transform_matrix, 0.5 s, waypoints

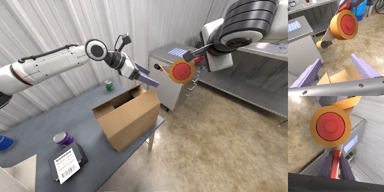R 553 -246 1175, 74 -27 -61, 67 24 70, 22. L 547 -37 1088, 27 -74 -62, -94 -34 1, 100. Base. Head 0 46. Camera 151 -1 1365, 70 0 -72, 0 -100 0
right matrix: 0.040 0.667 0.744 0.553 0.934 0.240 -0.265 -0.246 -0.356 0.705 -0.614 1.175; gripper: 0.022
left matrix: 0.216 -0.939 0.268 0.547 -0.577 -0.344 -0.741 -0.037 0.788 0.005 -0.616 1.088; gripper: 0.100
base: 0.000 0.000 0.000
head: -0.001 0.798

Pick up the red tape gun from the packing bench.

right matrix: 0.041 0.667 0.744 0.553 0.936 0.236 -0.263 -0.245 -0.350 0.707 -0.614 1.177; gripper: 0.000
left matrix: 0.215 -0.939 0.269 0.547 -0.576 -0.344 -0.742 -0.035 0.789 0.005 -0.615 1.089
base: 0.000 0.000 -0.105
